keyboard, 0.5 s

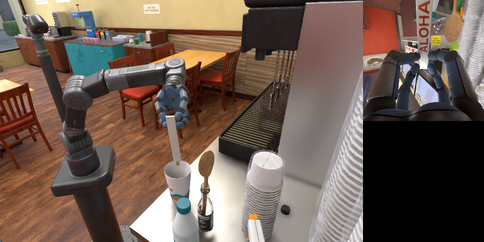R -46 293 531, -5 26 -96, 69 -69 -22, 25, tips 0 -20 145, 23 1 145, 2 21 145, -21 -2 145. Camera 633, -3 49 87, 100 6 0

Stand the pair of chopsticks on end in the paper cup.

> f93 x15
